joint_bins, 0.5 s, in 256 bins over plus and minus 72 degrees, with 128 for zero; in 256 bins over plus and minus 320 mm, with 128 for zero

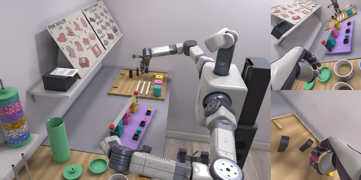R joints 106 75 -118 83 58 -75 91, 532 -627 61, 0 0 -100, 27 -96 0, 17, tips 15 31 124, 24 63 126, 6 63 125, -10 40 60, -21 40 55. L joints 37 87 -31 90 138 -68 -66, 490 424 172, 17 -29 -94, -47 81 -34, 5, tips 15 -37 124, 24 -57 125, 6 -56 126, -10 -40 66, -22 -39 60. Torso joints 578. Base. Camera 290 1060 861, 15 -85 -50, -98 -18 1

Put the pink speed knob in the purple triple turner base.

137 126 124 164 127 112 147 4 128 129 128 128 127 128 128 127 128 128 128 127 128 128 127 128 128 128 128 128 128 129 12 128 128 128 128 128 128 128 128 128 128 128 128 128 128 128 127 128 128 128
